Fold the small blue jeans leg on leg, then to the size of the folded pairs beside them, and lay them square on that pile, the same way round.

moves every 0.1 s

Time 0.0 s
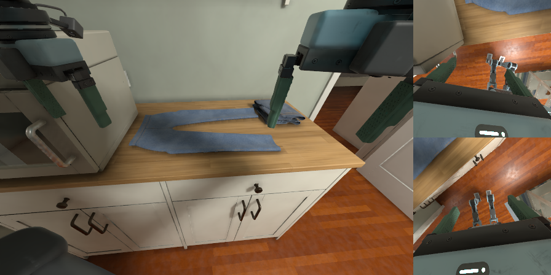C539 R543529291499600500596500472110e603497249 L440534306500600500596500471110e379491261

hold
B501499501
B504496503
B508491506
B511487510
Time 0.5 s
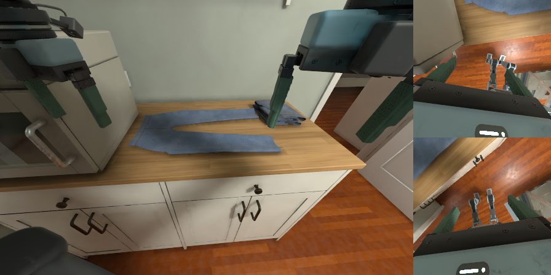C539 R543529291500600500596500472110e603497249 L440534306500600500596500471110e380491261

B515483513
B519479516
B523476519
B525473522
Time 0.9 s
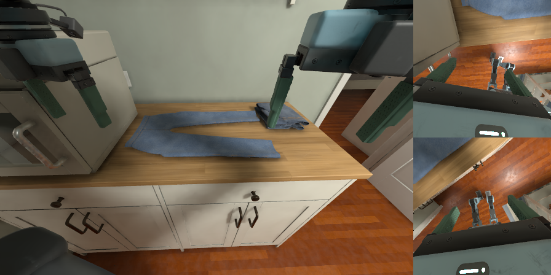C539 R543529291500600500596500472110e603497249 L440534306500600500596500471110e380491261

B528470524
B530468525
B532466526
B533464528
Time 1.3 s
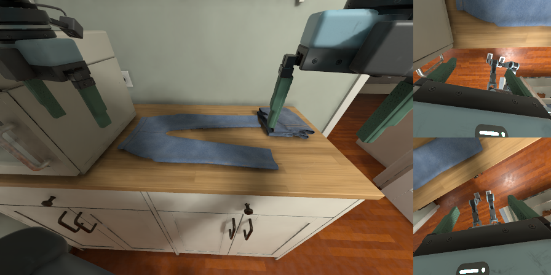C539 R543529291500600500596500472110e603497249 L440534306500600500596500471110e379491261

B534463529
B535463529
B535463529
B535463530
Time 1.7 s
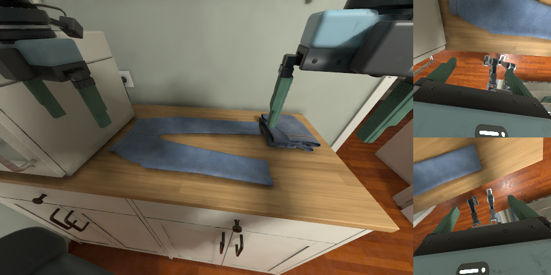C539 R543529291500600500596500472110e603497249 L440534306500600500596500471110e379491261

B534463529
B533465528
B531467526
B529469524
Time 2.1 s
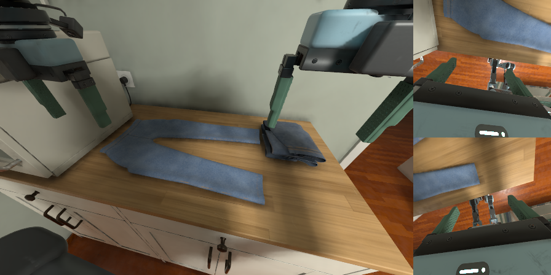C539 R543529291499600500596501472110e602497249 L440534306500600500596500471110e379491261

B526471522
B523474520
B520478518
B517482515
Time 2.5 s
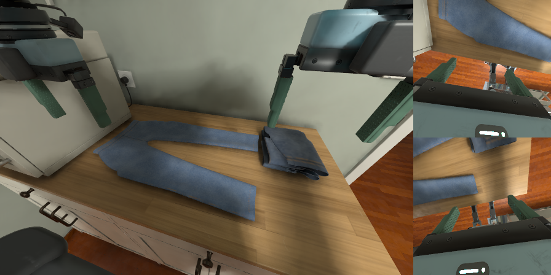C539 R543529291499600500596501472110e602497249 L440534306499600500596500471110e379491261

B514486511
B510489508
B506493505
hold
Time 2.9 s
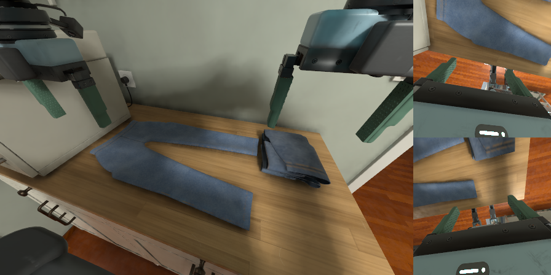C539 R543529291499600500596501472110e602497249 L440534306499600500596500471110e379491260

hold
hold
hold
hold
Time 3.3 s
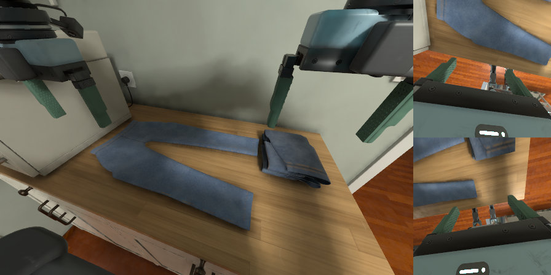C539 R543529291500600500596500472110e603497249 L440534306500600500596500471110e380491261

R500503505500504500460 L501502505500497500460
R500506509500507501460 L500505510501493500460
R500509513499509501460 L500507514501490501460
R500510514499511501500 L501508516501489501460
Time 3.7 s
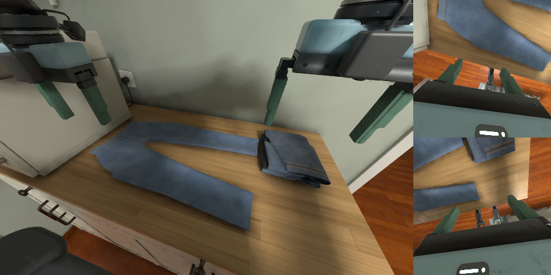C539 R543531294499600499593501463110e602498250 L441536310499600500598501480077e381490262

R499511516500513501500 L501508517501488501473
R499512518500514501500 L500509518501487500500
R500513519499515501460 L501510520502485500500
R500513520499516502470 L501511522502484501500
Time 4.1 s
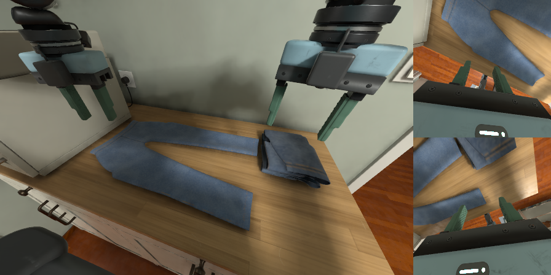C539 R543536302497600499584502445070e600500253 L441540318498600502600502500050e385489265

R500514521500517502500 L501511523502484501500
R500515522500517501500e493503507 L501511524502483501500
R499515523500517501500 L501511524502483501500e511501515
R498515524500518502500 L500512525502482501500e509506518
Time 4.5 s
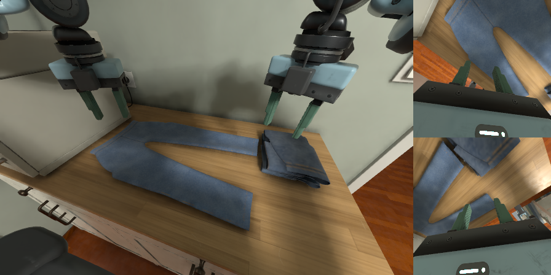C539 R542542311495600499567503426050e597502257 L441545328496600504597503525050e390487271

R499517524499519502500 L500513526502482500500e509508519
R500516525499519502500 L501513526502481500500e509509520
R500516525499519502500 L501513525502481501500e510509520
R499516524500519501500 L501513525502482501500e509511520
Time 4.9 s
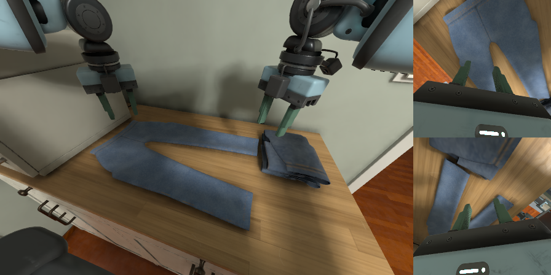C539 R542549322491600499543503410050e592506262 L442550339493600505586503551050e394491279

R500516524500519501500 L501512525502482501500e511509518
R500516524500519502500 L500512525502482501500e512509517
R500516524499518502500 L501512524502482501500e511511517
R500515523499518501500 L500512523502483501500e510513517
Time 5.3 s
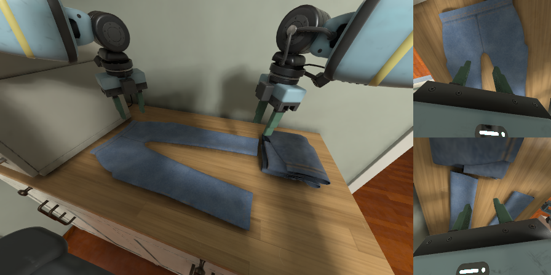C539 R542556332489599500516502401050e587510266 L442555350491599505569503572050e399495287

R499514522500517501500 L500511523502484501500e510513517
R499513520500516501500 L500510522502484500500e510513516
R500512519500515502500 L501510520502485500500e509514515
R499512518500514502500 L500510518502486501500e509514514
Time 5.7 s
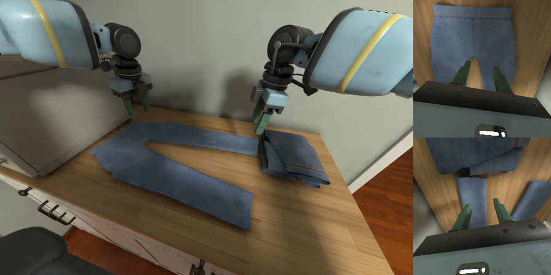C539 R542562341488599502491501400050e581514270 L442560359489599505550501586050e403501294

R500511517500513501500 L500509517501487501500e509514513
R500510516500512500500 L500508515501489501500e510511511
R500509514500510501500 L501507514501490500500e509510509
R500507511500508501500 L500505511501492500500e507508507
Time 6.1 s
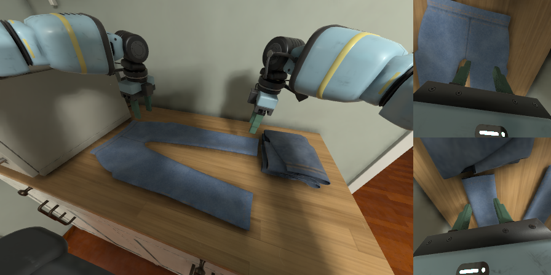C539 R542567348487599504474500404050e575518273 L443563366487599504534501594050e408506299

R500504506500505500500 L500503506501495500500
hold
R500500500500500500500
hold
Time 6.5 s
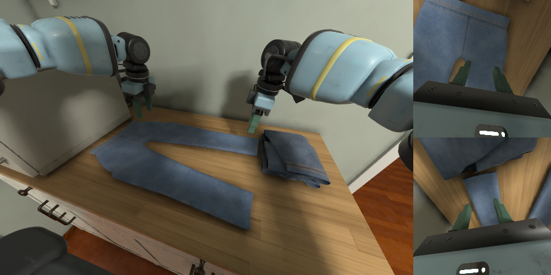C539 R542568349487599504469500405050e573520274 L443564368487599504530500595050e409507300

R500500500
R500500500 L499500501
R501502502 L496501504
R502504504 L492503507
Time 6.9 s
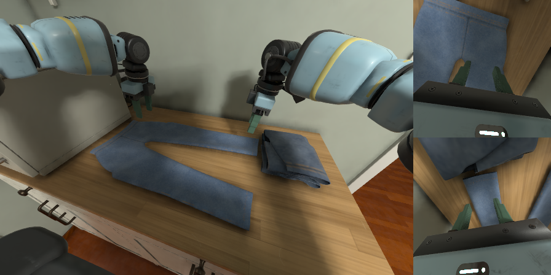C539 R542568350487599504470500405050e572520274 L442564369487599504530500595050e409508300

R503507505 L489506511
R504508505 L487508513
R504510505 L486509513500501501500
R504510505 L486510513
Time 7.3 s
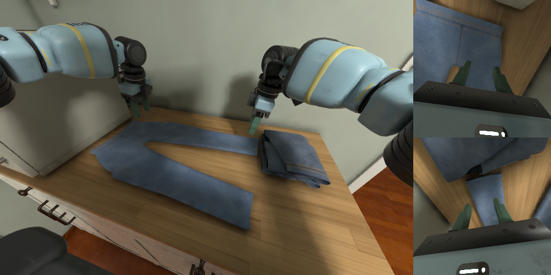C539 R544572352487599504470500405050e571523275 L437567374487599504531500595050e410511302

R504511506 L486512513
R503512505 L486514513
R502513504 L486515512
R501512503 L488515511
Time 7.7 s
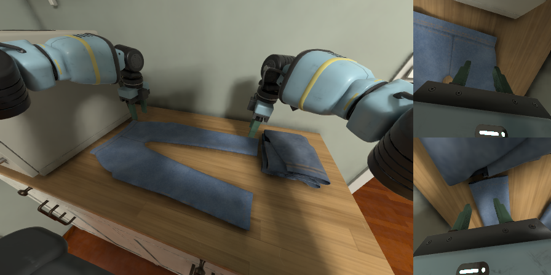C539 R545577354487599504469500405050e569526276 L431573379487599504531500595050e411515304

R501512501 L489515510
R501511501 L491516509
R501511501 L493516507
R500510501 L494516505
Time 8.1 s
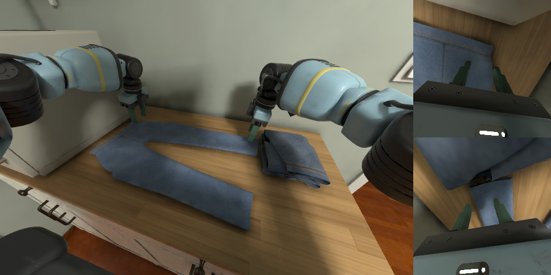C539 R545582354487599504470500405050e569529277 L427580383487599504531500595050e413520307

R501509500 L495515504
R500507500 L496512503
R500504500 L498506502
hold
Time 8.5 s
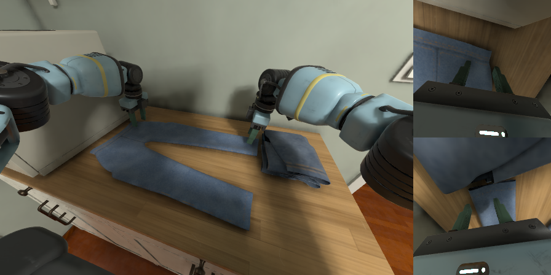C539 R545585354487599504470500405050e570530277 L425585384487599504531500595050e413523308

hold
R500500500 L500501499
R500501500 L500502500
R500502500 L500502500
R500503500 L500503500
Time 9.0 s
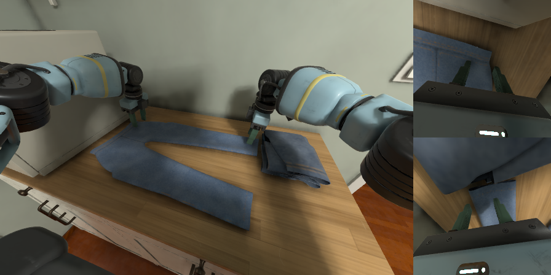C539 R545585354487599504470500405050e570531277 L425585384487599505531500595050e413523308

R500503500 L500503500
R500503500 L500503500
R500503500 L500502500
R500503500 L500503500
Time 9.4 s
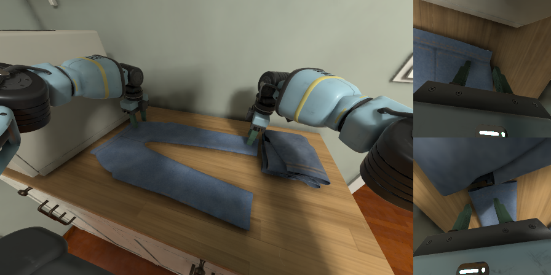C539 R545586354487599504470500405050e570531277 L426586384487599505531500595050e413524308

R500503500 L500503500
R500503500 L500503500
R500503500 L500502500
R500502500 L500502500
